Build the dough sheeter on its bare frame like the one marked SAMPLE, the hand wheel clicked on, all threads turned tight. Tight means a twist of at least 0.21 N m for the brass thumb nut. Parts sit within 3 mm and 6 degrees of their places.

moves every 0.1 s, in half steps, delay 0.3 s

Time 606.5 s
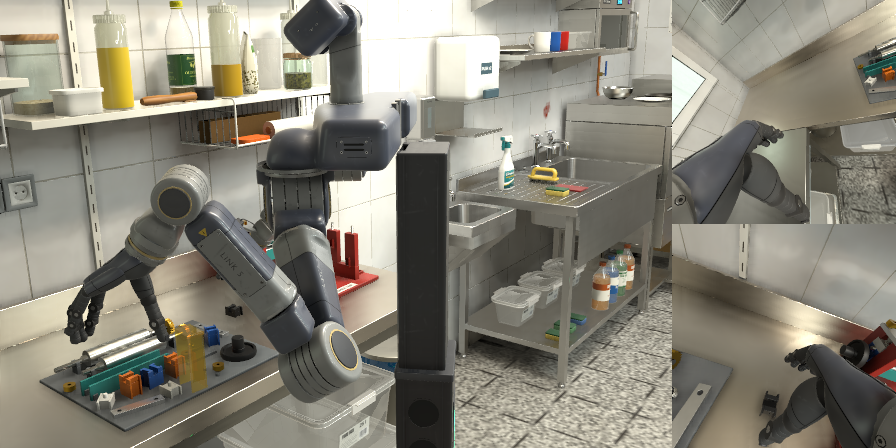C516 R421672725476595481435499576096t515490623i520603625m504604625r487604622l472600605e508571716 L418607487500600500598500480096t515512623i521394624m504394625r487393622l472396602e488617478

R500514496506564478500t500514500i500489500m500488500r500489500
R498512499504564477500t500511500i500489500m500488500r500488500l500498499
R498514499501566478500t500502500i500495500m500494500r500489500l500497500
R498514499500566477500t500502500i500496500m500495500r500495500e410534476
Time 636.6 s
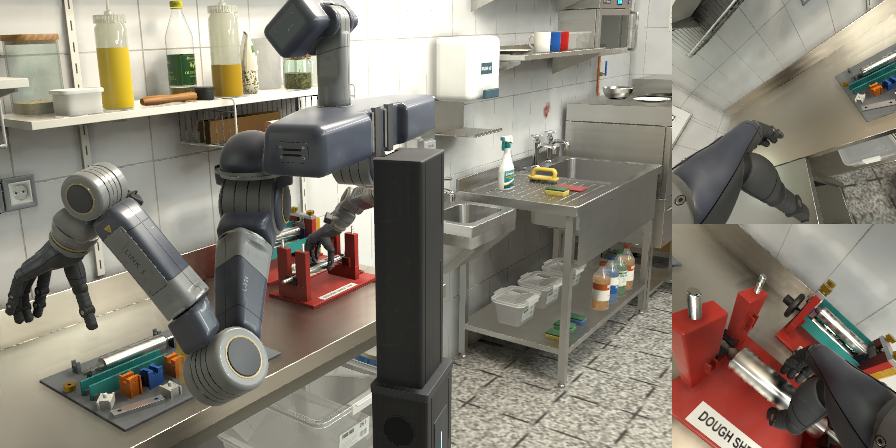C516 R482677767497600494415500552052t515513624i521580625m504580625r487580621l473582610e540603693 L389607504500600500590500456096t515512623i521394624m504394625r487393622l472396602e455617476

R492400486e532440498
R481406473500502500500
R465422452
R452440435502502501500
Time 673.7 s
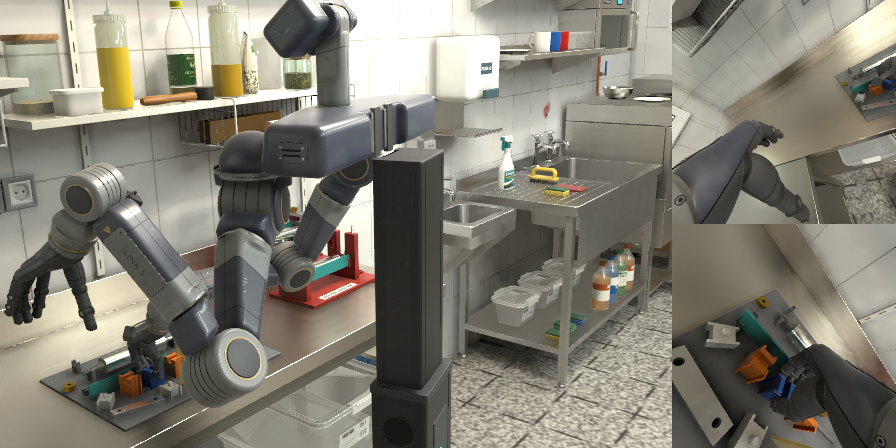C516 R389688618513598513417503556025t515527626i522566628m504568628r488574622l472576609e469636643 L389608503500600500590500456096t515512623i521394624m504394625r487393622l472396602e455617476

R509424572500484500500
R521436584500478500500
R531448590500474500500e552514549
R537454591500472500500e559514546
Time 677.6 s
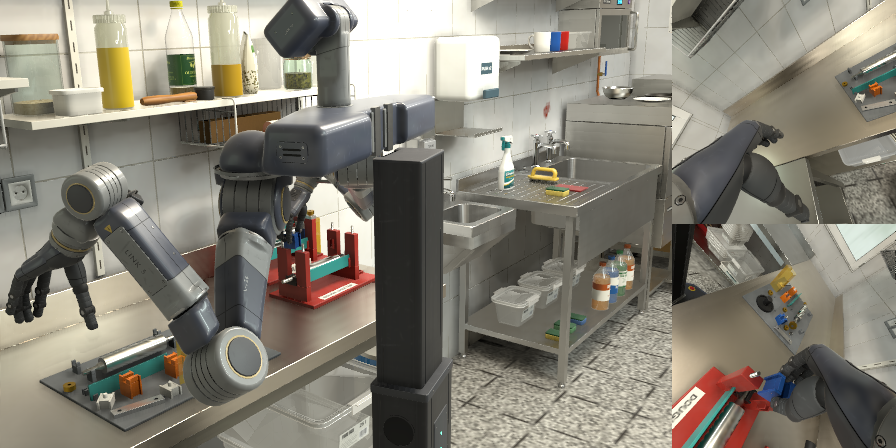C516 R464647745489598513441504420025t515528626i522567628m504568628r488574622l472576609e516610697 L389607504500600500590500456096t515512623i521394624m504394625r487393622l472396602e455617476

R505500496493512505500
R505504496495512504500
R504506498
R502508497499502502500
R502508497
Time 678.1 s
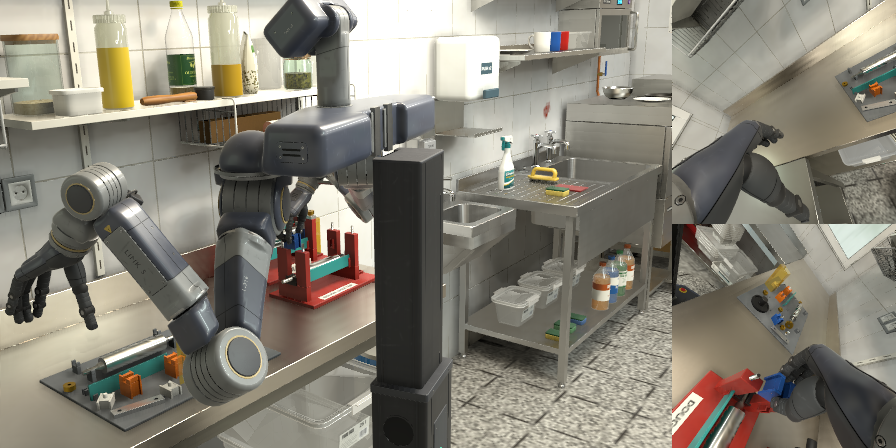C516 R464647745487599511436500423025t515528626i522567628m504568628r488574622l472576609e517611696 L389607504500600500590500456096t515512623i521394624m504394625r487393622l472396602e455617476

R502508497
R501506498
R501502498
hold
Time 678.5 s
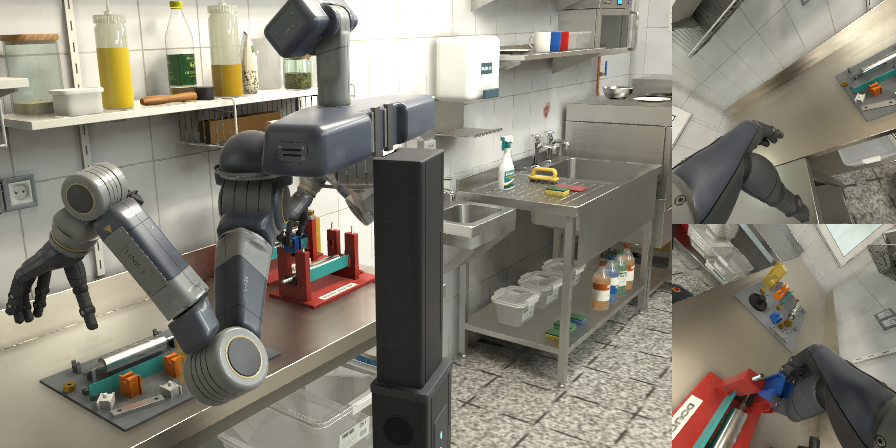C516 R464650744486599510435499424025t515528626i522567628m504568628r488574622l472576609e517612695 L389607504500600500590500456096t515512623i521394624m504394625r487393622l472396602e455617476

hold
hold
R502514497
R502534497
R502544497
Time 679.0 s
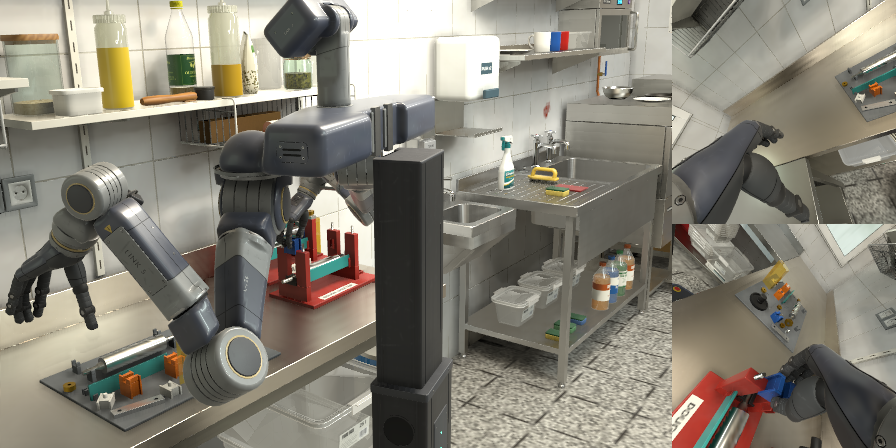C516 R464651745487599510435499424025t515528626i522567628m504568628r488574622l472576609e517613695 L389607504500600500590500456096t515512623i521394624m504394625r487393622l472396602e455617476

R502546497
R502544497
R502540497497500501500
R504532498
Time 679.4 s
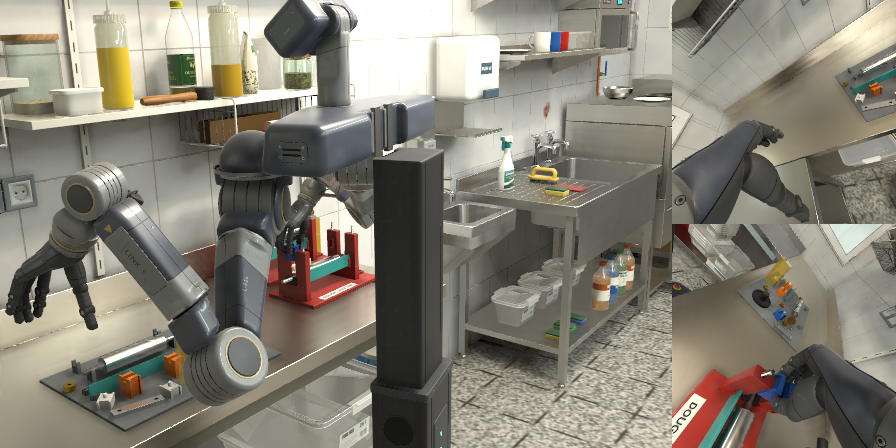C516 R464657745486599510435499424025t515528626i522567628m504568628r488574622l472576609e516614694 L389607504500600500590500456096t515512623i521394624m504394625r487393622l472396602e455617476

R504522498
R502510497
hold
hold
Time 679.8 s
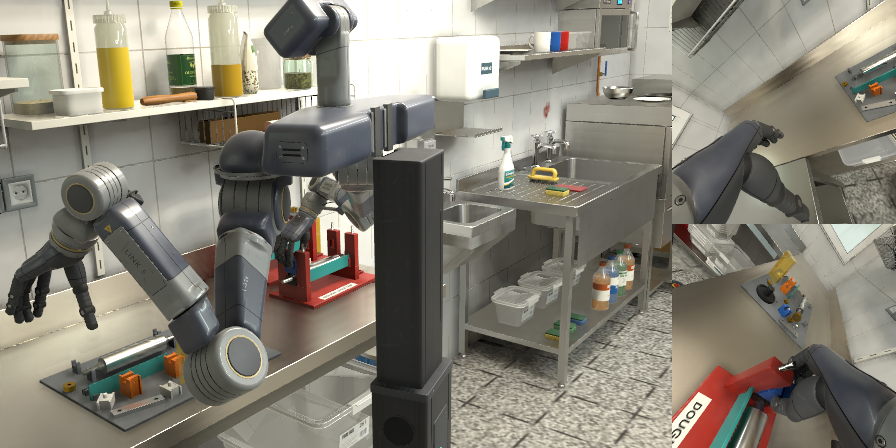C516 R464667745486599509435498424025t515528626i522567628m504568628r488574622l472576609e515616693 L389607504500600500590500456096t515512623i521394624m504394625r487393622l472396602e455617476

R502496497
R502498497t499502499i499491498m500496499
Rt500501500i500497500m500499500
Rt500499500i500501500m500501500r500501500l500501500
Rt501500500i500503500m500503500r500503500l500503500
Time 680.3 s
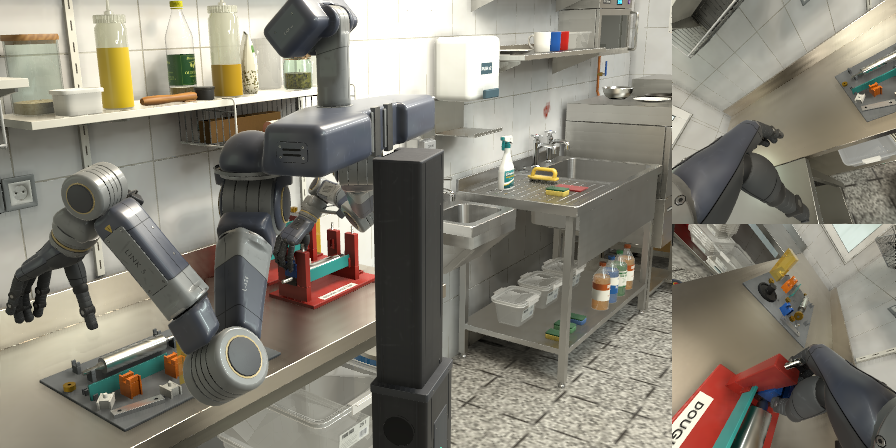C516 R464668745486599509435498424025t515528626i522567628m504568628r488574622l472576609e514616693 L389607504500600500590500456096t515512623i521394624m504394625r487393622l472396602e455617476

Rt501499500i500504500m500504500r500504500l500504500
Rt500497499i500505499m500505499r500505500l500505500
Rt500491499i500510498m500508499r500510500l501508500
Rt500494499i499506498m500504498r500507500l501505500
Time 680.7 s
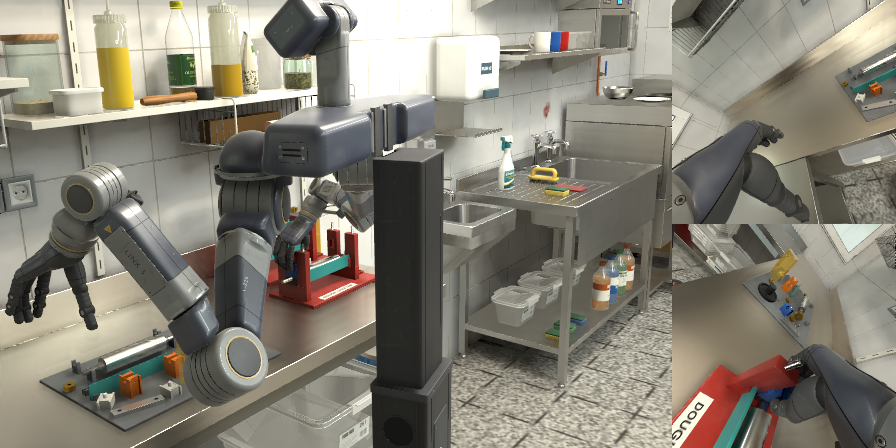C516 R465668744486599509435498424029t515525626i522568628m504570628r488576622l472578609e514616693 L389607504500600500590500456096t515512623i521394624m504394625r487393622l472396602e455617476

Rt500497500i499503499m500501499r500502500l500503500
Rt500501500i499498500m500498499r500496500l500498500
Ri500498500r500494500l499497500
Rr500493500l499496500
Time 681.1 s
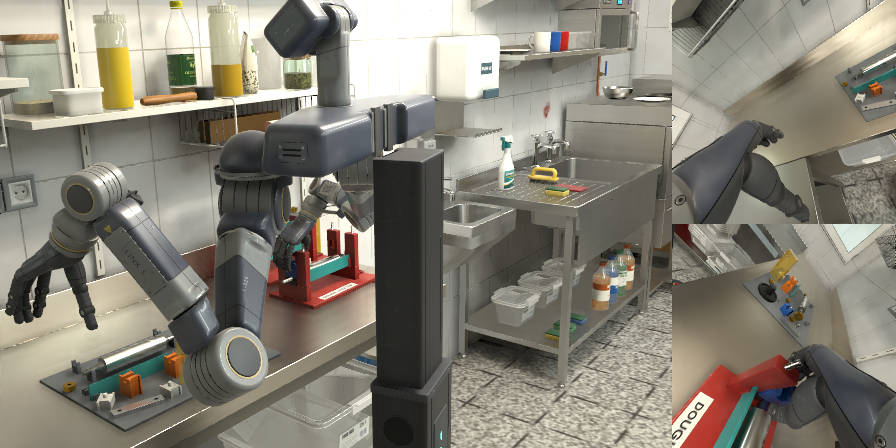C516 R464668744486599509435498424043t515518625i521576626m504576626r488585622l473585609e514616693 L389607504500600500590500456096t515512623i521394624m504394625r487393622l472396602e455617476

Ri500499499r500493500l500495500
Rl500494500
hold
R503494499l500498500
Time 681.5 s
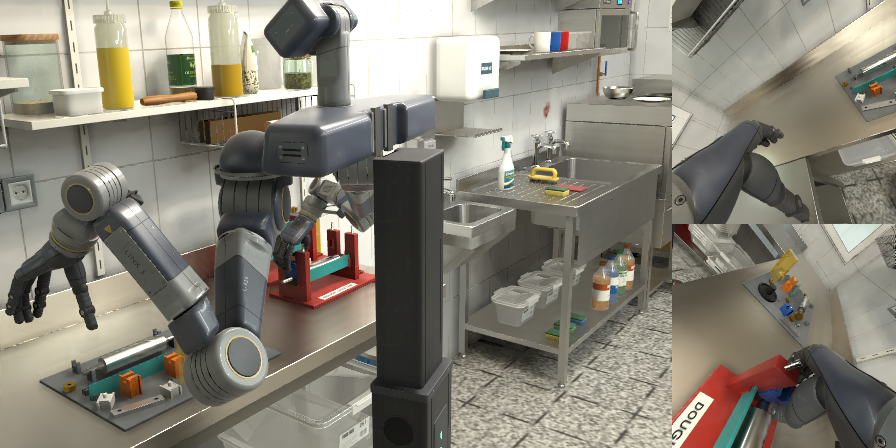C516 R465668744486599509435498424040t515520625i521574626m504575626r488578622l472581609e514616693 L389607504500600500590500456096t515512623i521394624m504394625r487393622l472396602e455617476

R503470499
R501442498
R501416498e515480511
R502400497500502500500
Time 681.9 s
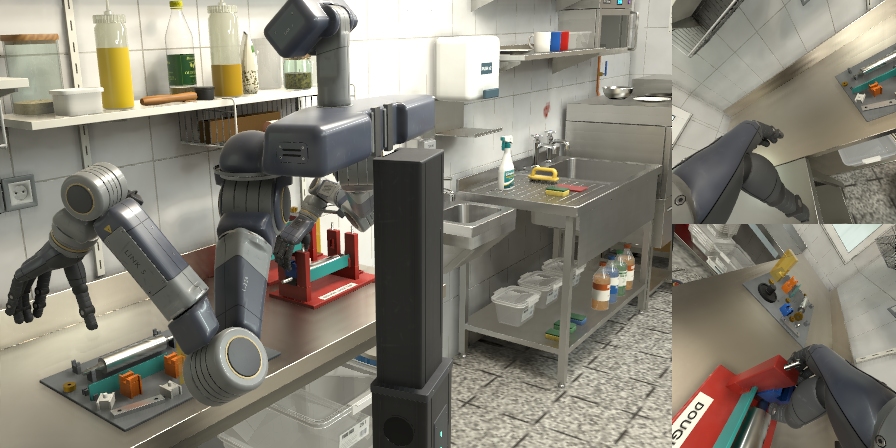C516 R465667744486599509435498424040t515520625i521574625m504575626r488574622l472576609e514616693 L389607504500600500590500456096t515512623i521394624m504394625r487393622l472396602e455617476

R507402492498516499500
R510414487498530496500
R513426482498536496500
R516436477497536498500e529512487
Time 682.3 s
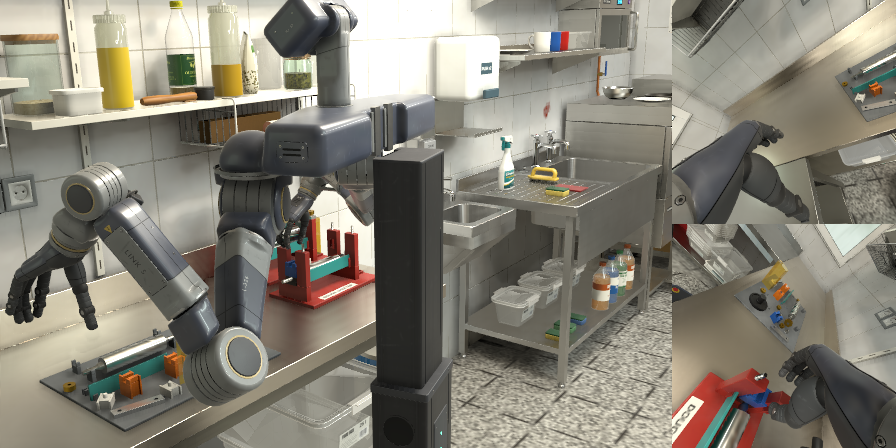C516 R465649744487599510433498425040t515520625i521574625m504575626r488574622l472576609e517613695 L389607504500600500590500456096t515512623i521394624m504394625r487393622l472396602e455617476

R519446476497538498500e540506486
R519450476495538497500e548498489
R521454473495538497500e548496489
R522456471494536499500e537502484
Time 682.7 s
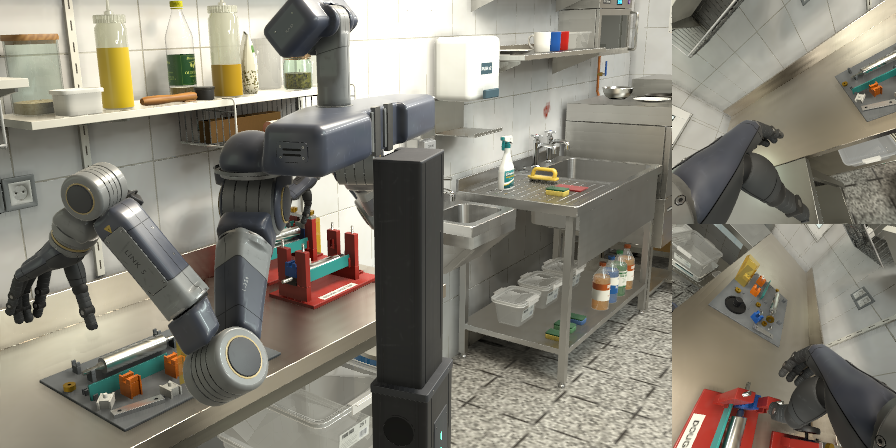C516 R468633740492599511416499446040t515520625i521574625m504575626r488574622l472576609e523614693 L389607504500600500590500456096t515512623i521394624m504394625r487393622l472396602e455617476

R523458472496536500500e526508483
R523462472496538500500
R524464470494538499500
R525464468494536499500
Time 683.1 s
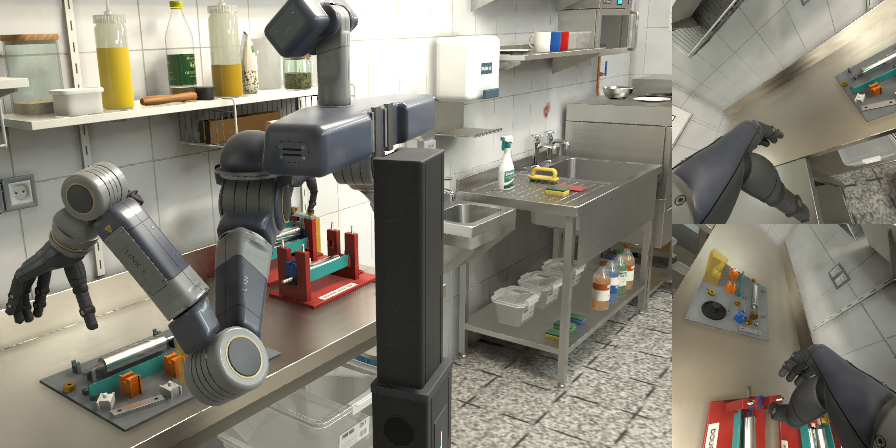C516 R472623735496600509404499471040t515520625i521574625m504575626r488574622l472576609e532614690 L390607504500600500590500456096t515512623i521394624m504394625r487393622l472396602e455617476

R526466467496538500500
R530466464496538500500
R532466461494536499500
R533468459493536500500
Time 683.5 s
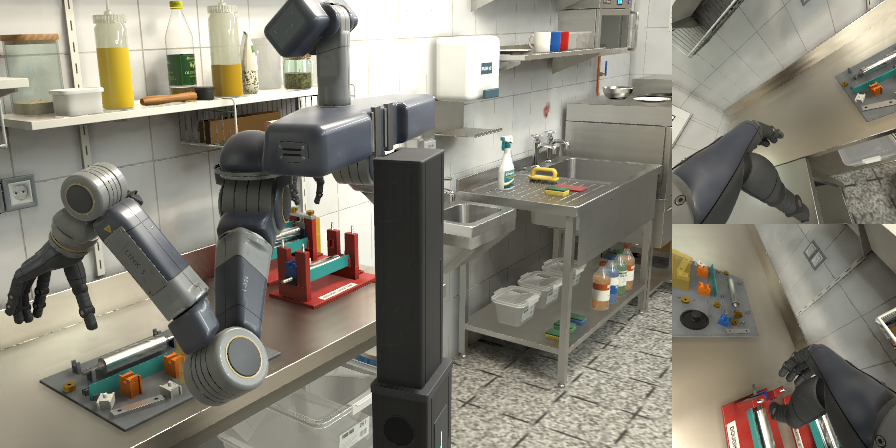C516 R477616728499600506400499499040t515520625i521574625m504575626r488574622l472576609e536617686 L389607504500600500590500456096t515512623i521394624m504394625r487393622l472396602e455617476

R539470453495538501500e524504482
R541476450496536500500e528504479
R540492451496526500500
R534508457497516501500
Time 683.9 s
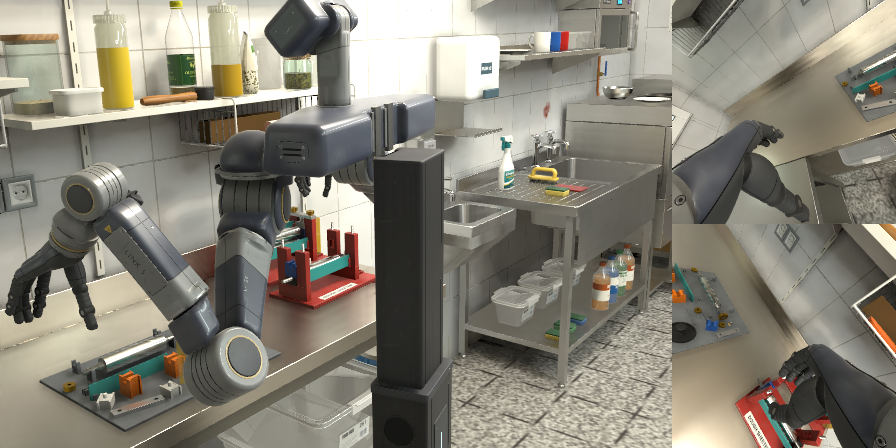C516 R483609719500600503404499527040t515520625i521574625m504575626r488574622l472576609e540619682 L389607504500600500590500456096t515512623i521394624m504394625r487393622l472396602e455617476

R520508474497508501500
hold
hold
hold
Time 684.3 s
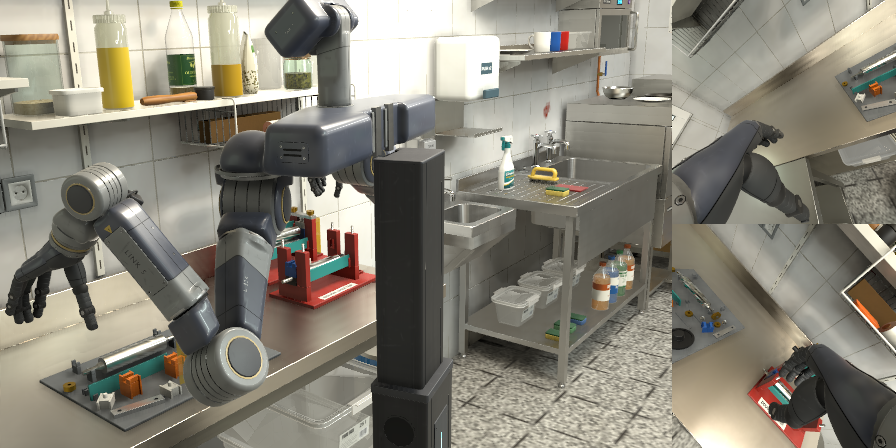C516 R491608710500600501410500544040t515520625i521574625m504575626r488574622l472576609e545622676 L390607504500600500590500456096t515512623i521394624m504394625r487393622l472396602e455617476

hold
R503500499
L502500497
hold
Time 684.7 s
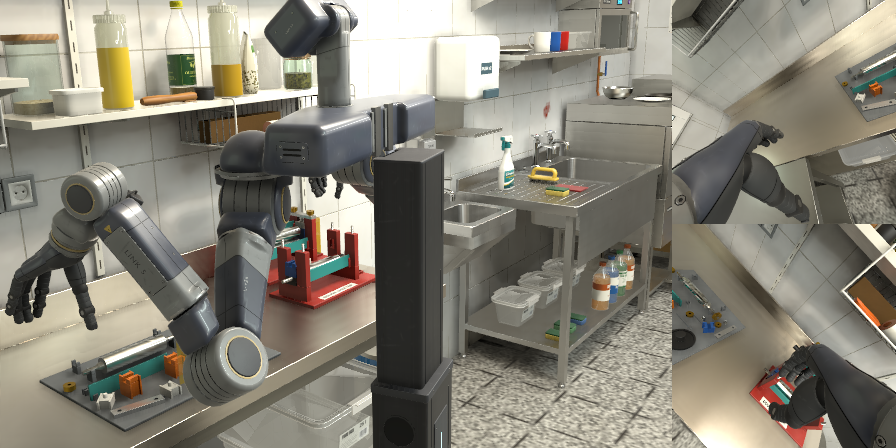C516 R491608709500600500410500544040t515520625i521574625m504575626r488574622l472576609e545622676 L389607504500600500590500456096t515512623i521394624m504394625r487393622l472396602e455617476

L501500498
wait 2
B500497498
B498488490
B496475480
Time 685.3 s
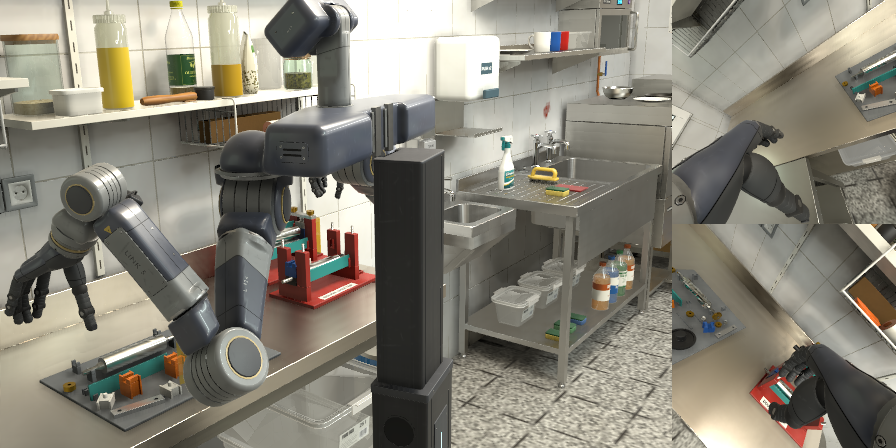C516 R491608709500600500410500544040t515520625i521574625m504575626r488574622l472576609e545622676 L389608503500600500590500456096t515512623i521394624m504394625r487393622l472396602e455617476

B493462471
B492453464
B490446459
B490443456
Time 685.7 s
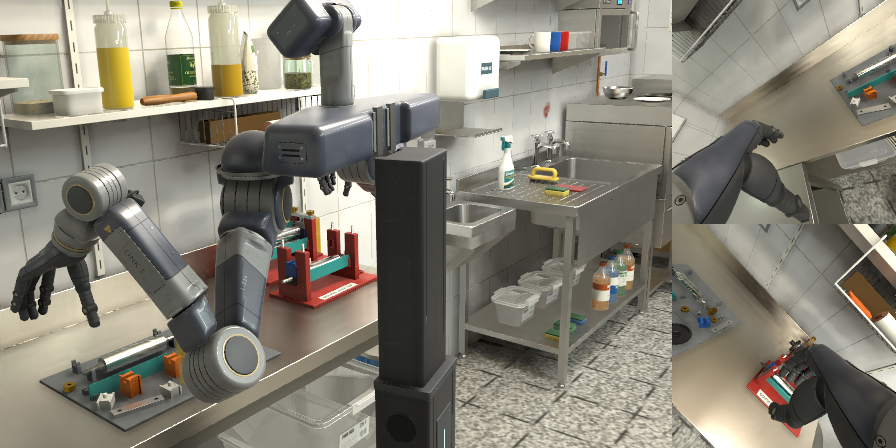C516 R499607714501600501412500548040t515520625i521574625m504575626r488574622l472576609e551622679 L389609512501600501588500452096t515512623i521394624m504394625r487393622l472396602e455617482

B490444456
B491449459
B492456465
B493466473
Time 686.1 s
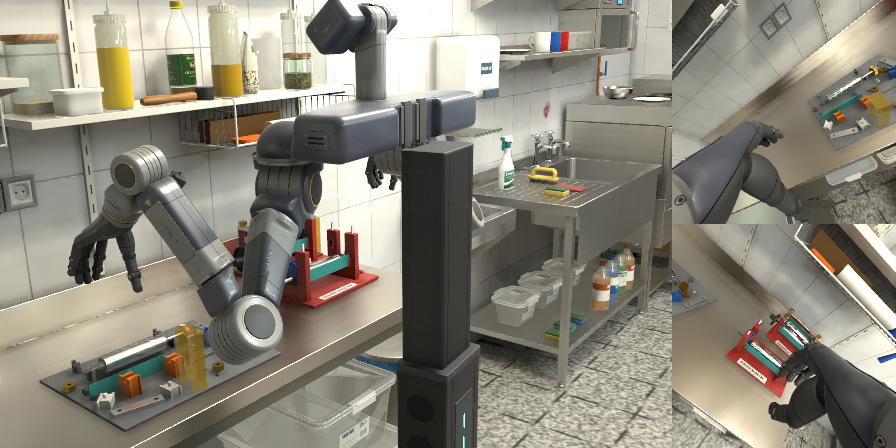C516 R534608735500600499419500559040t515520625i521574625m504575626r488574622l472576609e577622690 L399607549500600499581500441096t515512623i521394624m504394625r487393622l472396602e458617507

B496478482
B499490492
B501492494
B502484488
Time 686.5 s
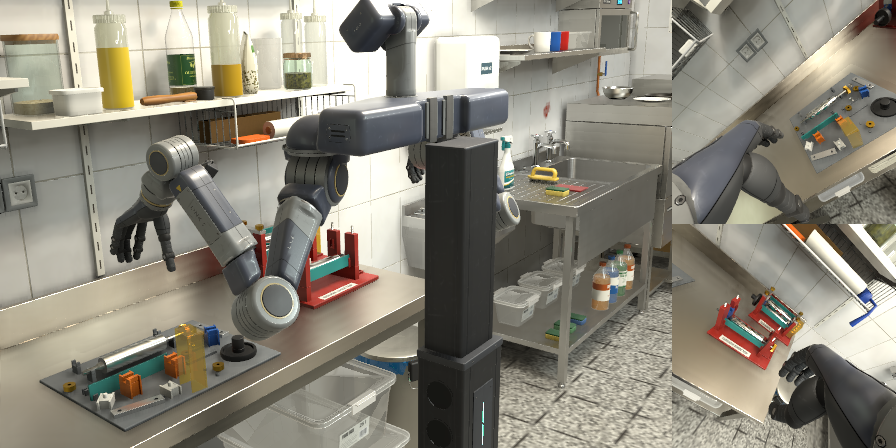C516 R561608745500600499425500566040t515520625i521574625m504575626r488574622l472576609e601622698 L408607573500600499575500434096t515512623i521394624m504394625r487393622l472396602e464617528

B503471479
B504459471
B505449465
B505444461
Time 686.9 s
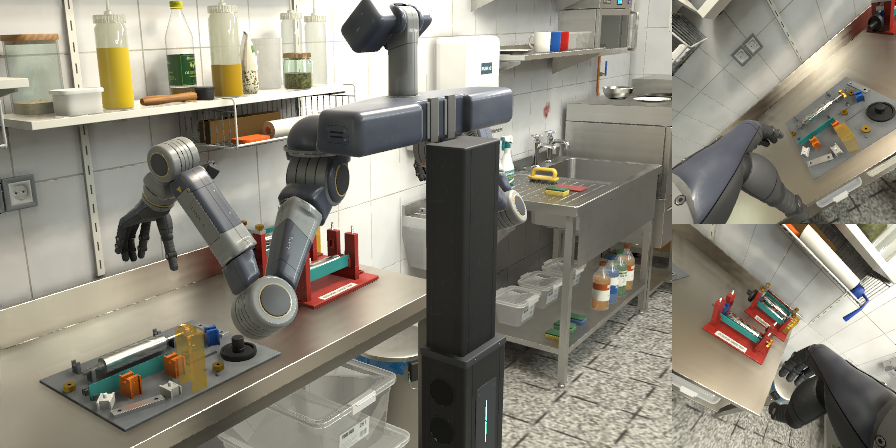C516 R566607746501600501427500568040t515520625i521574625m504575626r488574622l472576609e607622700 L408609579501600501573500432096t515512623i521394624m504394625r487393622l472396602e465617534

B505442459
B504444460
B504450464
B504459470
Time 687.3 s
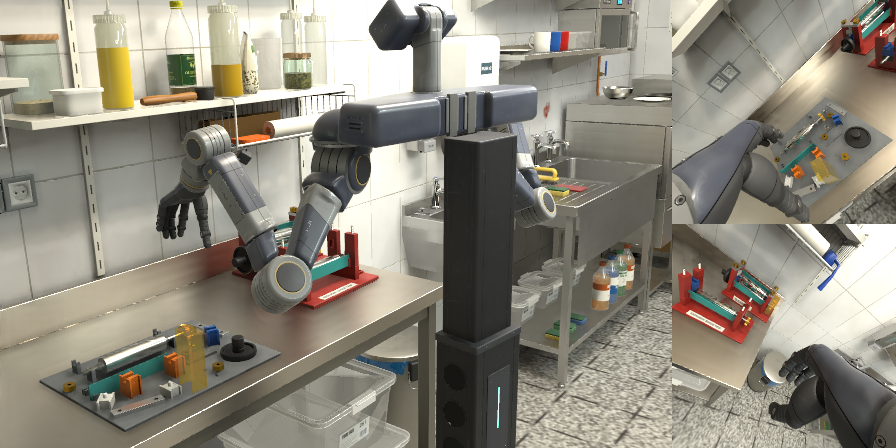C516 R597609763500600499435500576040t515520625i521574625m504575626r488574622l472576609e628622708 L422607614500600499565500424096t515512623i521394624m504394625r487393622l472396602e469617558

B503469477
B502480485
hold
hold
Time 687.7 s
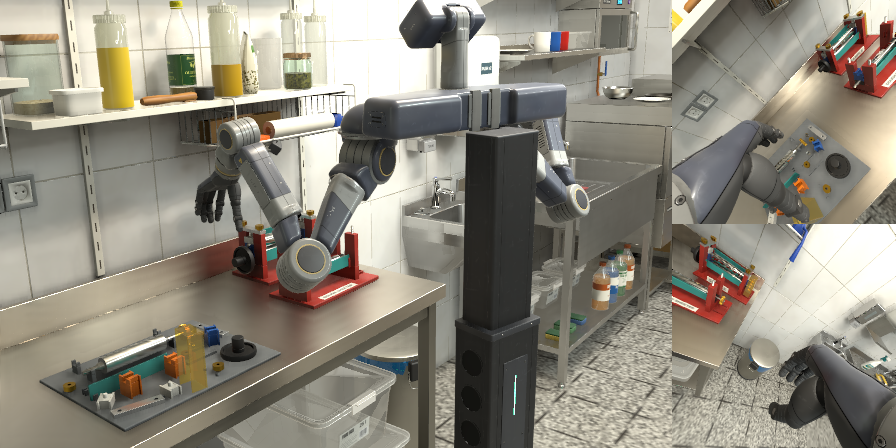C516 R624608772500600500443500582040t515520625i521574625m504575626r488574622l472576609e652622715 L435607641500600499557500418096t515512623i521394624m504394625r487393622l472396602e478617583

hold
hold
hold
hold
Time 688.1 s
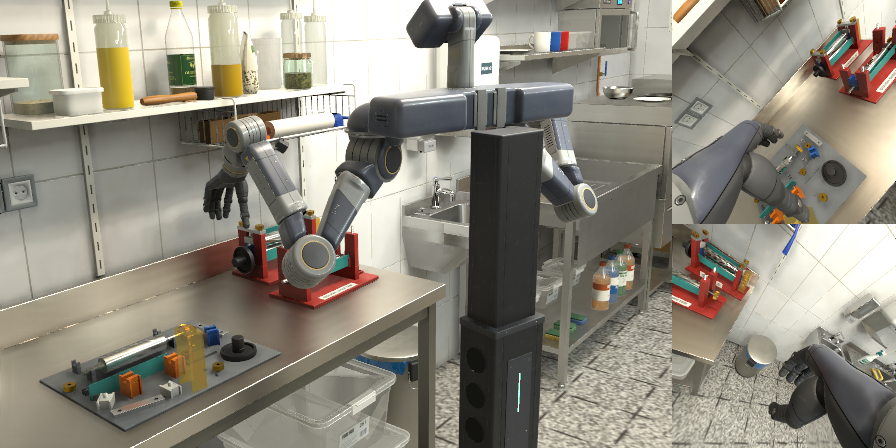C516 R628608773500600500445500583040t515520625i521574625m504575626r488574622l472576609e658622717 L437608646500600500555500417096t515512623i521394624m504394625r487393622l472396602e480617589

L491500523499512502500t500495501i500504501m500505500r500505500l500503502
L471512538499526502500t500489501i500512501m500512500r500512500l500509505
L458540548498542503500t500489501i500513501m500512500r500512500
L456568548497556505500t500487500i500512500m500512500r500512500l501509504
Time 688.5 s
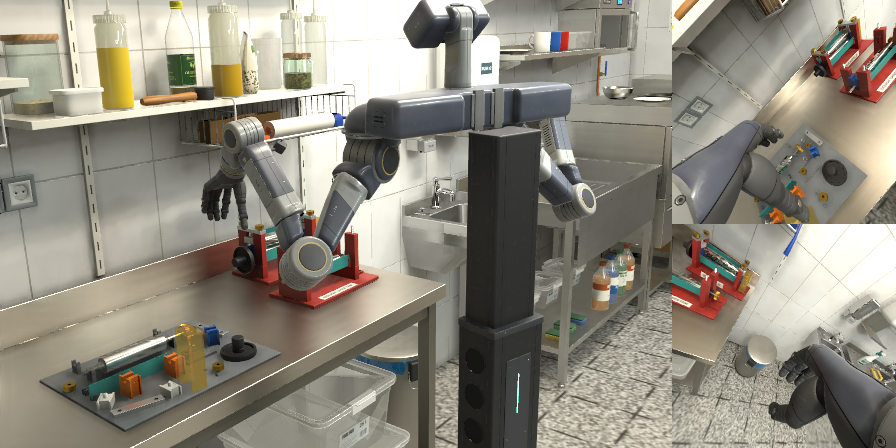C516 R628608772500600500445500583040t515520625i521574625m504575626r488574622l472576609e657622716 L436608646500600500555500416096t515512623i521394624m504394625r487393622l472396602e480617589

L462578545497564505500t500488500i500511500m500512500r500512500l501510503
L470576540498564508500t500488500i500511500m500512500r500512500l500510502e483508525
L475574534499564509500t500487500i500511500m500512500r500512500l500512501e482502522
L478572529499566509500t500488500i500511500m500512500r500512500l500512500e479498525
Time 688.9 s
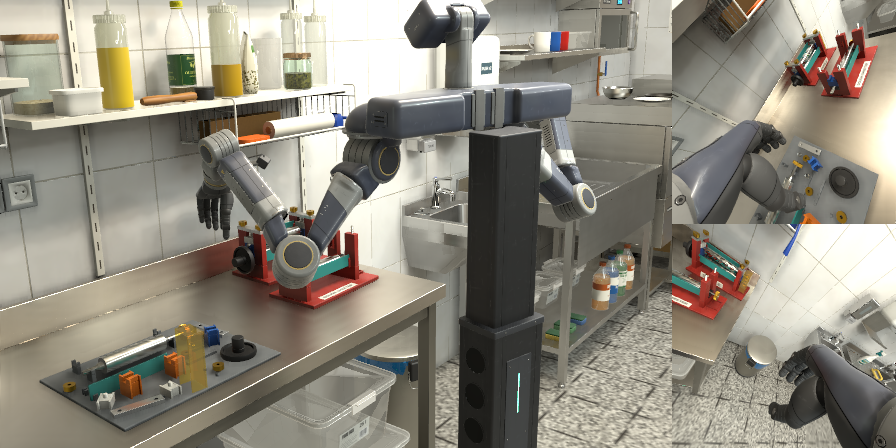C516 R628608773500600500445500583040t515520625i521574625m504575626r488574622l472576609e657622716 L428618657497600498522499403073t515497624i521410626m504408625r488408622l472406607e474618595

L479572527502566508500t500495500i500502500m500501500r500505500l500506500e475496527
L479574525502566508500t501480496i500510498m500505498r500505500l500504500
L481578521502566508500t500498500i500503500m500503500r500502500
L482580519503566506500t501487497i500510498m500507499
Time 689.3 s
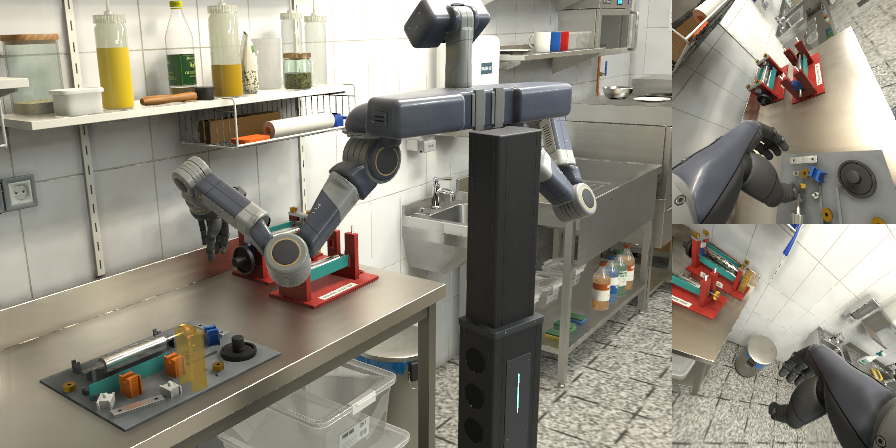C516 R628608773500600500445500583040t515520625i521574625m504575626r488574622l472576609e657622716 L422634665492600500473498404044t515483624i521424626m504424625r488423622l473422609e470619601

L483586518505566507500t499507502i500498501m500501501l500501500
L485592517505564507500
L488596512504556505500
L492592507502544504500e478492543
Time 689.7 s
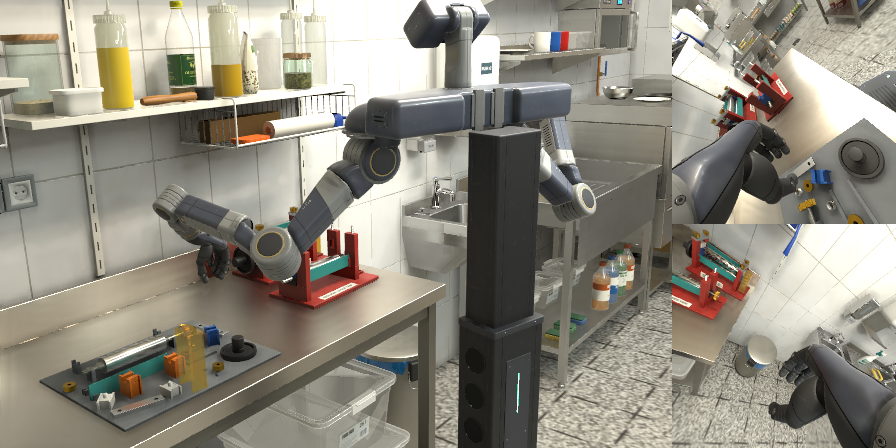C516 R628608773500600500445500583040t515520625i521574625m504575626r488574622l472576609e657622716 L417652670489599507431497428028t516472623i521431624m504428625r488426622l472424609e464618608

L496572502502526504500e488498528
L498550499e498504515
L502526497
hold
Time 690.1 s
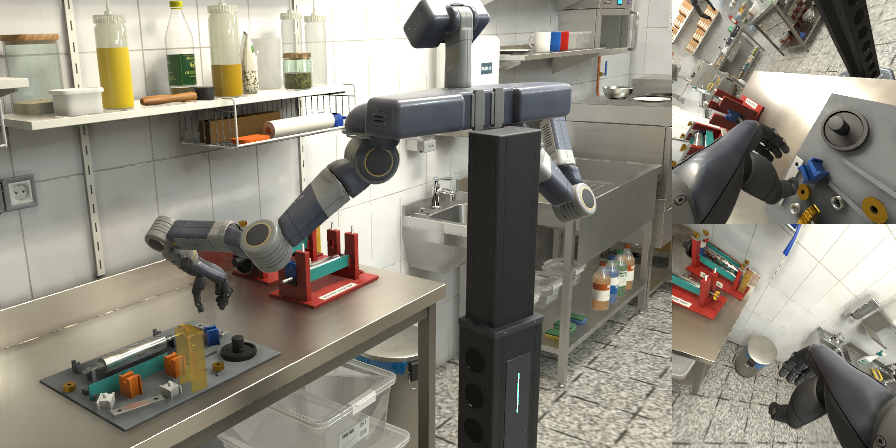C516 R628608773500600500445500583040t515520625i521574625m504575626r488574622l472576609e657622716 L415672673490599514409497458037t515479625i521427626m504426625r488426622l472424609e458616618

L503500499
hold
hold
hold
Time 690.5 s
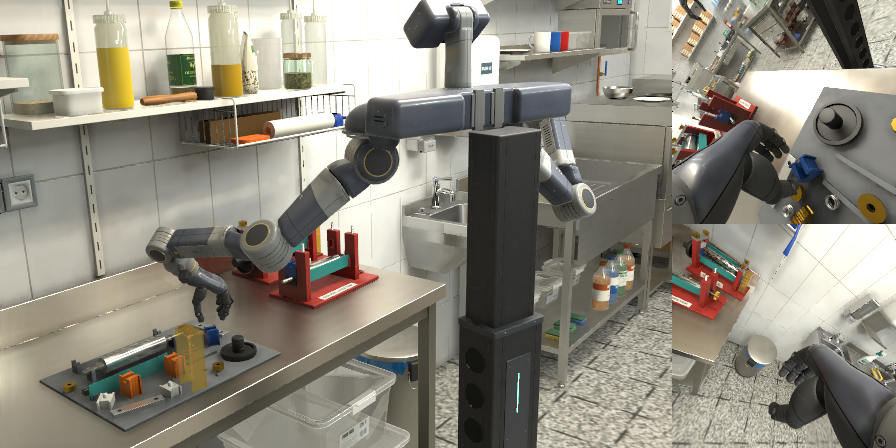C516 R628608772500600500445500583040t515520625i521574625m504575626r488574622l472576609e657622716 L415677673490598514408496460037t515479625i521427626m504426625r488426622l472424609e458617620

L500498500
L498496499
hold
L501498498
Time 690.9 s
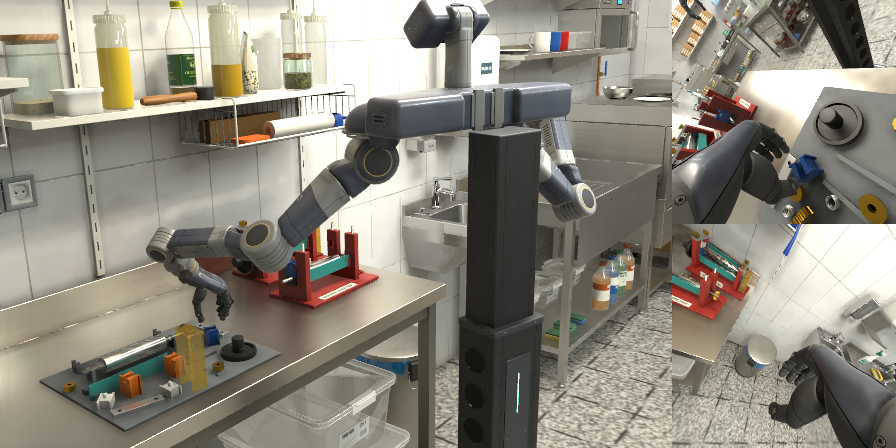C516 R628608773500600500445500583040t515520625i521574625m504575626r488574622l472576609e657622716 L415678673490598514409496460037t515479625i521427626m504426625r488426622l472424609e458617620

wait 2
L500512496
L500526493
L500536493
L500540496
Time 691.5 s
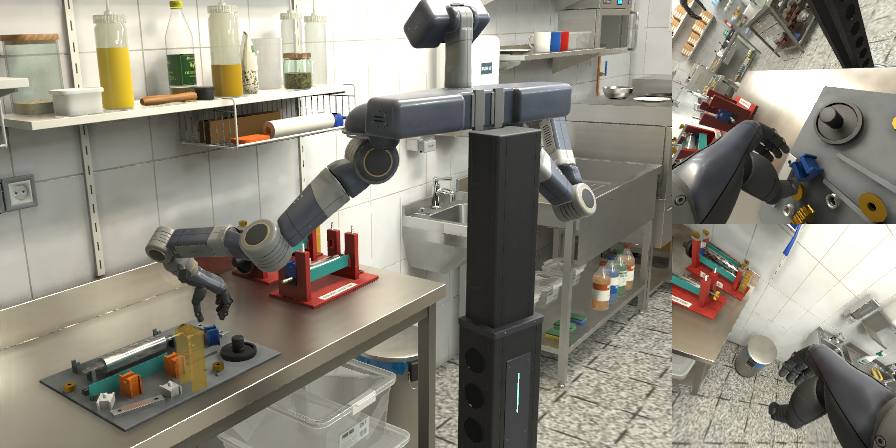C516 R628608773500600500445500583040t515520625i521574625m504575626r488574622l472576609e657622716 L414677673490598514409496460037t515479625i521427626m504426625r488426622l472424609e458617621

L501536498
L501528498
L501514498
hold
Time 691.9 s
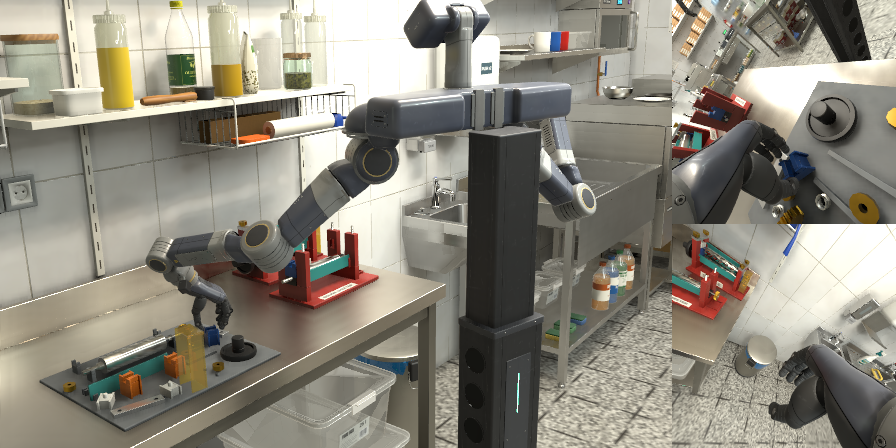C516 R628608773500600500445500583040t515520625i521574625m504575626r488574622l472576609e657622716 L414685672490598514409496460037t515479625i521427626m504426625r488426622l472424609e458618623

hold
hold
Lt502491500i500510500m500510500
hold
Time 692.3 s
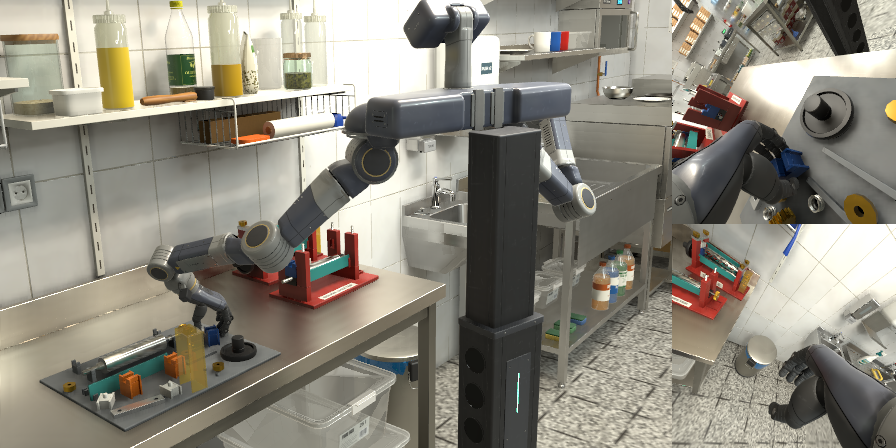C516 R628608773500600500445500583040t515520625i521574625m504575626r488574622l472576609e657622716 L414689672490598514409496460037t515479625i521427626m504426625r488426622l472424609e458618625

Li500510500m500510500
Lt501494499i500508499m500508499
Lt501489498i500511498m500511498
Lt501485496m500512497
Lt501480494
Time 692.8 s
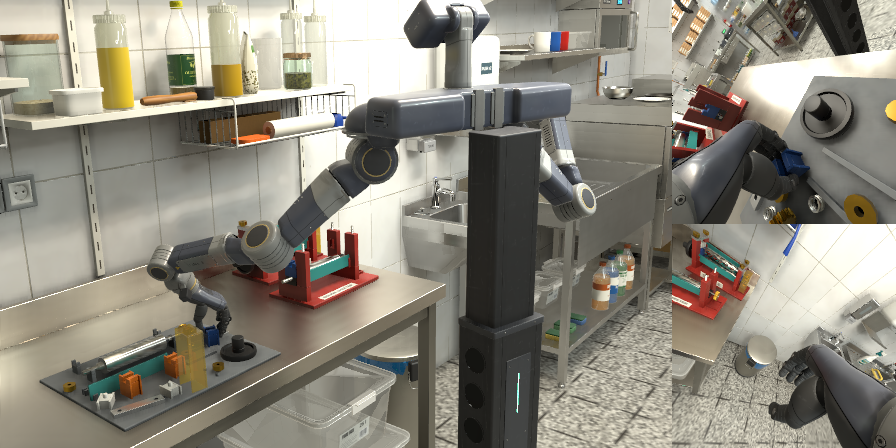C516 R628608773500600500445500583040t515520625i521574625m504575626r488574622l472576609e657622716 L414689672490598514409496460026t516475625i521433626m504434626r488426622l472424609e458618625

Lt500477494
Lt500474493
hold
hold
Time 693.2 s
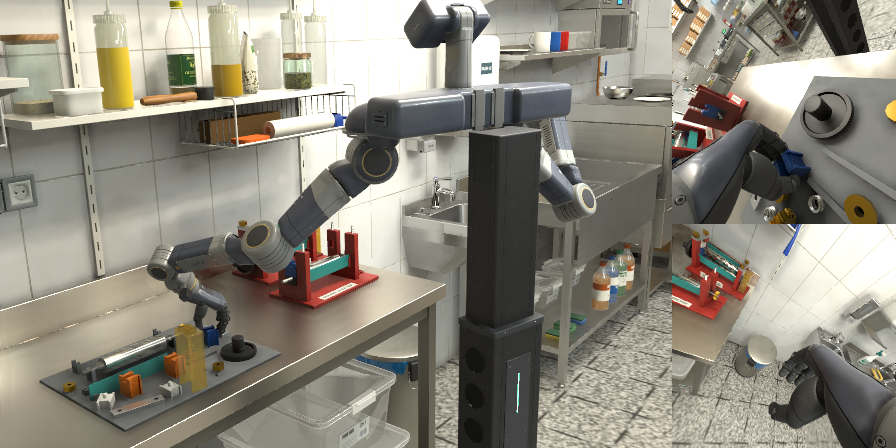C516 R628608773500600500445500583040t515520625i521574625m504575626r488574622l472576609e657622716 L414688672490598514409496460024t517476625i521436626m503437627r488426622l472424609e458618625

hold
L503472499
L503442499
L500412500
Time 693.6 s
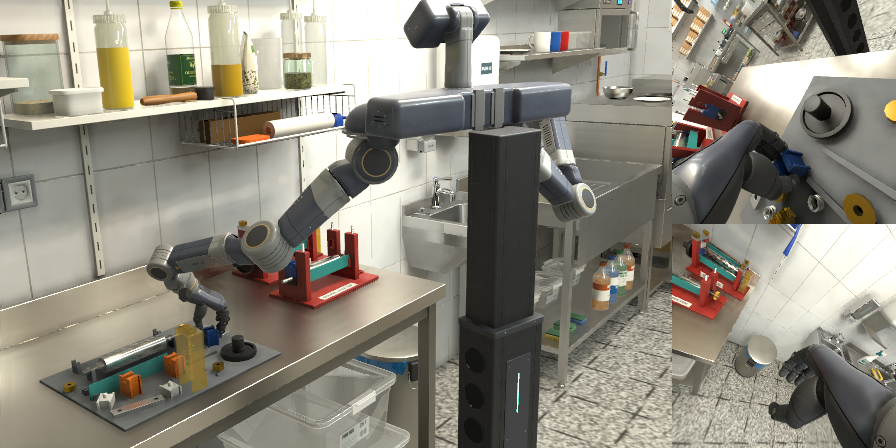C516 R628608773500600500445500583040t515520625i521574625m504575626r488574622l472576609e657622716 L414688672490598514409496460023t517475625i521435627m503437627r488426622l472424609e458618624

L505396503e494478471
L519394518500498500500e493480475
L532402537500496500500e498490487
L544418556500494500500e499498502
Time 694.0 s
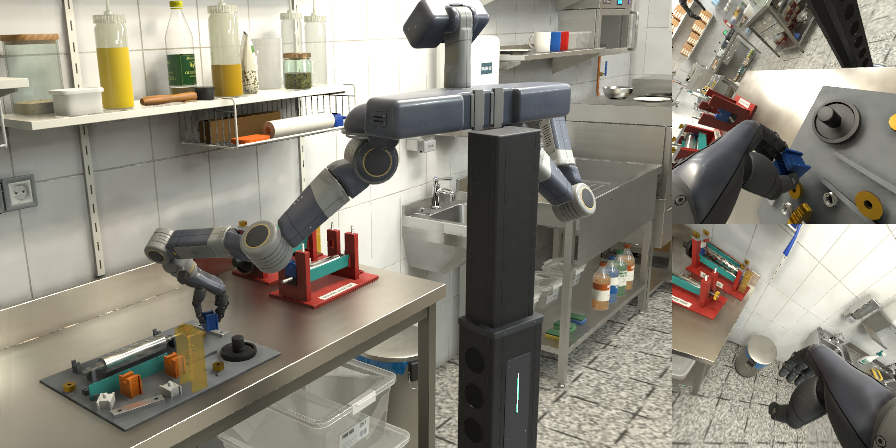C516 R628608773500600500445500583040t515520625i521574625m504575626r488574622l472576609e657622716 L414675673489598514409496460023t517474625i521434627m503436627r488426622l472424609e458617621

L552430570501492498500e499502509
L560444576501490498500e499506518
L560454579500490500500e498508524
L562460580500490500500e496508530
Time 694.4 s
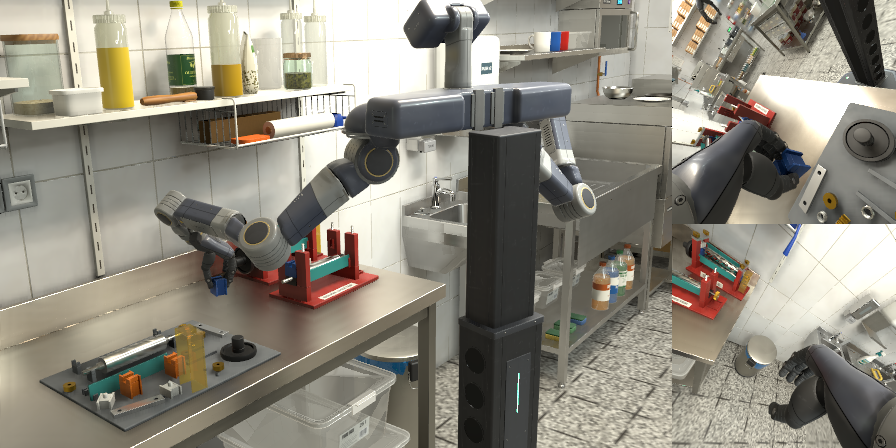C516 R628608772500600500445500583040t515520625i521574625m504575626r488574622l472576609e657622716 L421655682489598514410496456023t517474625i521434627m503436627r488426622l472424609e457615618

L565466584502490501500e495506536
L565470584502490501500e493504540
L565474584501490498500e493502544
L566478585501488498500e492500549
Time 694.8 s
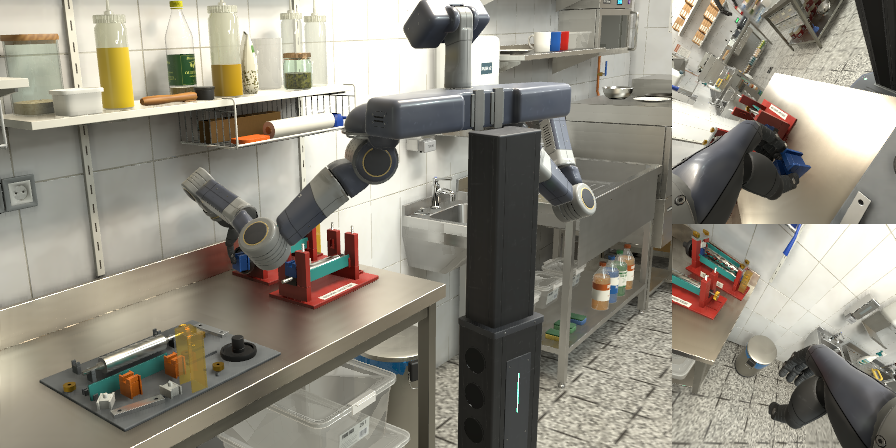C516 R628608773500600500445500583040t515520625i521574625m504575626r488574622l472576609e657622716 L434646699488598513414496450023t517474625i521434627m503436627r488426622l472424609e457616623

L565480587502488501500e492496553
L566482585502490501500e495494557
L566484585500490500500e496492562
L566488585500488500500e497490565
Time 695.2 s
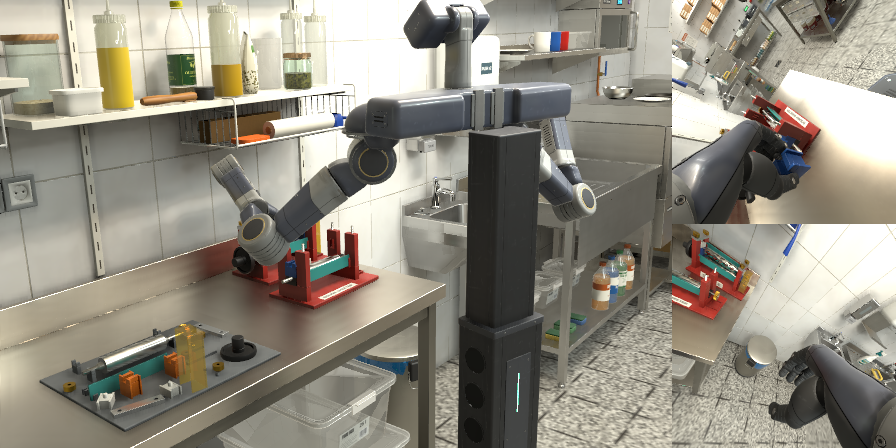C516 R628608773500600500445500583040t515520625i521574625m504575626r488574622l472576609e657622716 L449641718487598512418496443023t517474625i521434627m503436627r488426622l472424609e455617632

L564490586502488501500e500488567
L564492586503490499500e504486569
L566494585503490499500
L566496585500490500500
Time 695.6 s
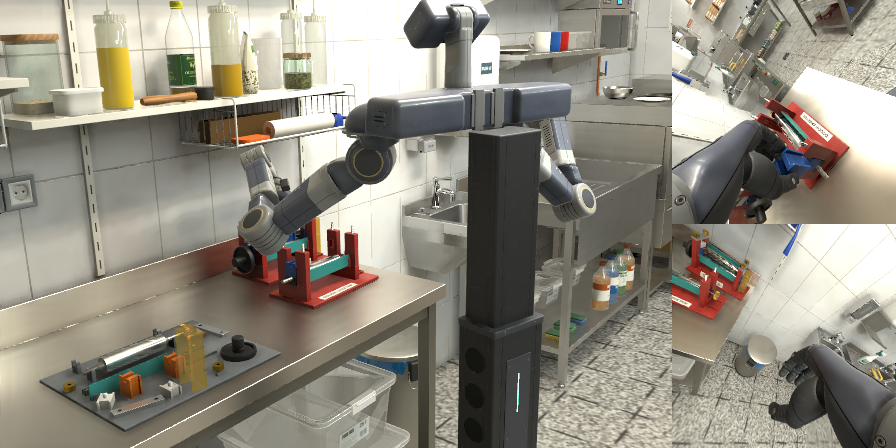C516 R628608773500600500445500583040t515520625i521574625m504575626r488574622l472576609e657622716 L463639738486598510423495436023t517474625i521434627m503436627r488426622l472424609e454615646

L564496586500490500500
L564500586502490501500
L565502584502490501500e529476577
L565504584502492501500e534472577
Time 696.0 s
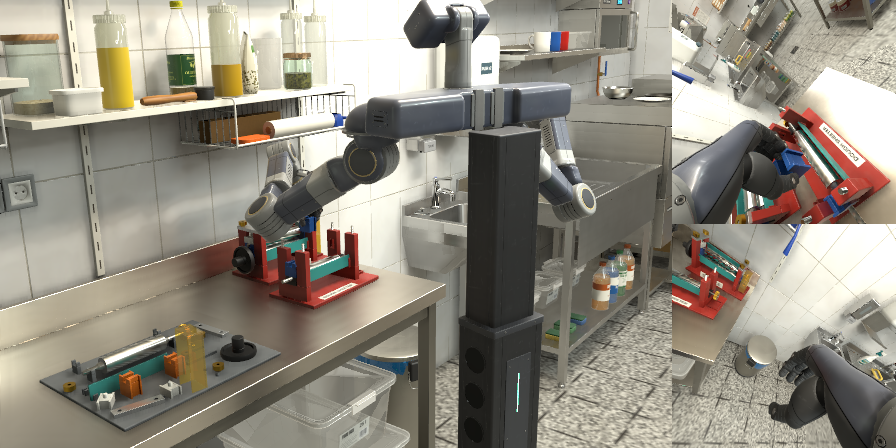C516 R628608773500600500445500583040t515520625i521574625m504575626r488574622l472576609e657622716 L477638757485598509428495431023t517474625i521434627m503436627r488426622l472424609e456611662

L563508583502494501500e544474576
L559514578502496501500e553480572
L552520570502496501500e553482563
L534530545e540494539
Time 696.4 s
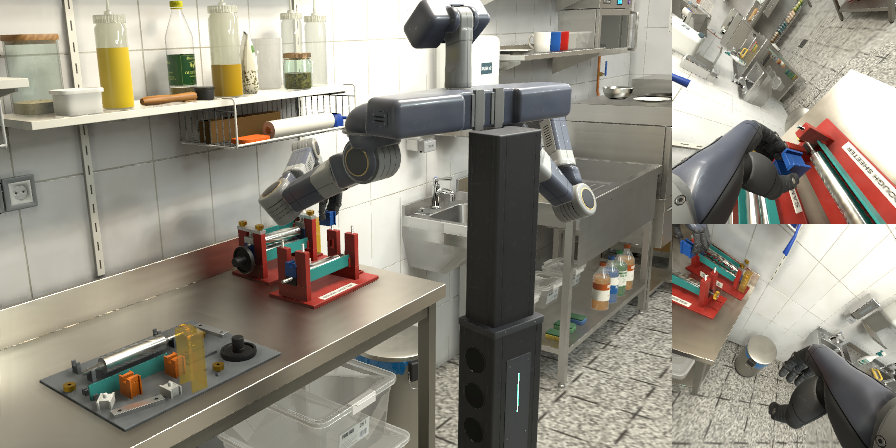C516 R628608773500600500445500583040t515520625i521574625m504575626r488574622l472576609e657622716 L492639776484598508433495426023t517474625i521434627m503436628r488426622l472424609e463606679

L512534519e523506516
L499524502e510508503
Le503502499
hold
